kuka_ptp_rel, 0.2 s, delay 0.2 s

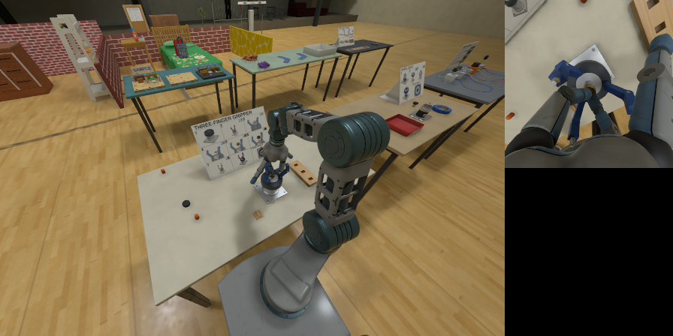R joints 69 -67 6 111 0 62 162, 456 -165 155, 1 0 -100, -96 -29 -1, 0, tips 0 -6 158, 121 0 141, 0 9 158, -120 0 141. Torso joints 528. Base. Head -24 47. Camera 12 131 721, 63 -28 -73, -40 -92 0

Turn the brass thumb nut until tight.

PTP_REL {A1 0.67, A2 -0.23, A3 -0.15, A4 -0.97, A5 -0.74, A6 1.08, A7 -24.26}
